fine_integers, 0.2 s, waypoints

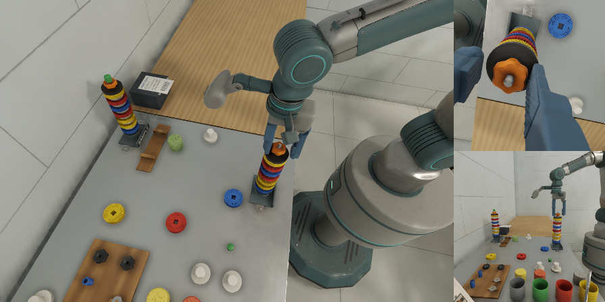R 416 242 243, 0 0 -100, 98 20 0, 47. Camera 384 591 714, 21 -51 -83, -90 -44 4
41641,24152,24296,-19899,-24259,26,4721

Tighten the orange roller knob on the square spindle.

41220,25089,24254,-13238,-28424,25,4721
